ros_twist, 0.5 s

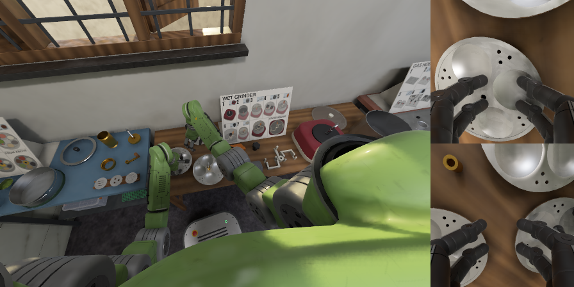R 551 -43 66, -10 11 -99, -62 77 14, 38, tips 19 -27 147, 18 27 146, -18 26 146, -18 -27 147. L 473 79 29, 21 -9 -97, -90 37 -23, 37, tips 19 26 147, 18 -27 147, -18 -27 147, -18 27 147. Base. Camera 99 -22 783, 50 -16 -85, -31 -95 0

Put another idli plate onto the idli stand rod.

right_twist: {linear: {x: 0.012, y: 0.144, z: -0.013}, angular: {x: 0.08, y: 0.11, z: 0.71}}
right_gripper: {position: 0.037}
right_thumb: {thumb_x: 0.000, thumb_y: 0.000, thumb_z: 0.000}
right_index: {index_x: 0.000, index_y: 0.000, index_z: 0.000}
right_middle: {middle_x: 0.000, middle_y: 0.000, middle_z: 0.000}
right_ring: {ring_x: 0.000, ring_y: 0.000, ring_z: 0.000}
left_twist: {linear: {x: -0.052, y: 0.025, z: 0.044}, angular: {x: 0.00, y: 0.00, z: 0.00}}
left_gripper: {position: 0.043}
left_thumb: {thumb_x: -0.002, thumb_y: -0.002, thumb_z: -0.002}
left_index: {index_x: 0.000, index_y: 0.000, index_z: 0.000}
left_middle: {middle_x: 0.000, middle_y: 0.000, middle_z: 0.000}
left_ring: {ring_x: 0.000, ring_y: 0.000, ring_z: 0.000}
cmd_vel: {linear: {x: 0.000, y: 0.000}, angular: {z: 0.000}}
